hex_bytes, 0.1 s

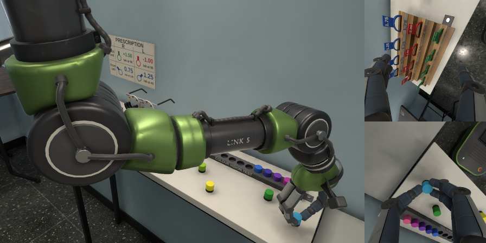R 269 433 380, -3 100 -1, -99 -3 -13, 11, tips 0 -13 144, 12 16 146, -12 15 146. L -349 372 801, 21 88 43, -40 48 -78, 126, tips 0 75 145, 12 -74 147, -12 -74 147. Base. Camera 472, 2 48 88, 100 -3 0

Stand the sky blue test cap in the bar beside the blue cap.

72082679580080478DFFF800800800800800800800800800800800800800800800000800800800800800800800800800800800800
